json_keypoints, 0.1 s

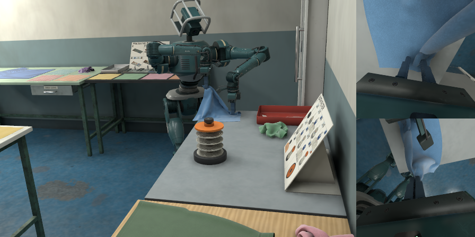R 351 -3 182, 0 0 -100, 87 -50 0, 2. L 444 128 32, -4 2 -100, -85 52 4, 28. Base. Camera 2468 -714 712, -92 23 -31, 26 96 -6
{"right": {"points": [351.1, -2.7, 302.0, 341.2, 3.0, 182.0, 360.5, -8.2, 182.0]}, "left": {"points": [448.9, 126.0, 151.7, 423.6, 140.8, 32.9, 464.9, 115.8, 30.8]}, "base": [0.0, 0.0, 0.000]}

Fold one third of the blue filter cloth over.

{"right": {"points": [350.9, -2.7, 302.1, 340.9, 3.2, 182.1, 360.8, -8.4, 182.1]}, "left": {"points": [448.9, 126.3, 140.9, 423.8, 141.0, 22.0, 465.1, 116.0, 20.0]}, "base": [0.0, 0.1, 0.000]}
